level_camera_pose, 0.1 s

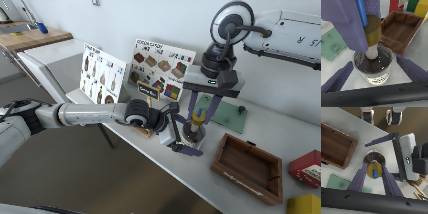R 124 301 255, 0 100 0, -95 0 31, 42. L 128 418 255, 75 66 10, 13 0 -99, 128. Camera 491, 0 70 71, 100 0 0
R531575314500600500405500531042 L532605314575566510513500401128

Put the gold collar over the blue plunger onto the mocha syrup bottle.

R531575314500600499405501531032 L532605314575566510513500401088
